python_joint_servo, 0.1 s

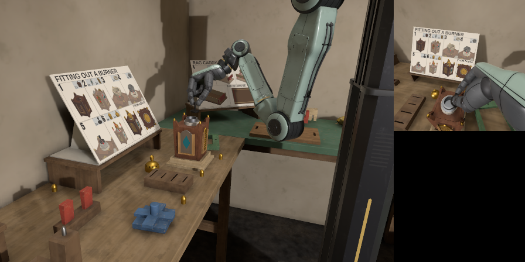R joints 40 3 137 44 -109 5, 460 -86 240, 8 49 -87, 99 -15 1, 0, tips 21 44 148, 22 70 149, 8 54 76, -13 51 67. Torso joints 663. Base. Camera 126 938 455, 29 -91 -30, -95 -31 2
arm.servo_j([0.694, 0.052, 2.386, 0.765, -1.900, 0.094])
arm.gripper.move(0.000)
arm.move_thumb(0.021, 0.044, 0.148)
arm.move_index(0.022, 0.070, 0.149)
arm.move_middle(0.008, 0.054, 0.076)
arm.move_ring(-0.013, 0.051, 0.067)
torso.move(0.663)
base.move(0.000, 0.000, 0.000)

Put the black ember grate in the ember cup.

arm.servo_j([0.662, 0.032, 2.394, 0.744, -1.877, 0.102])
arm.move_thumb(0.022, 0.053, 0.145)
arm.move_index(0.023, 0.061, 0.146)
arm.move_middle(0.008, 0.053, 0.077)
arm.move_ring(-0.013, 0.051, 0.068)
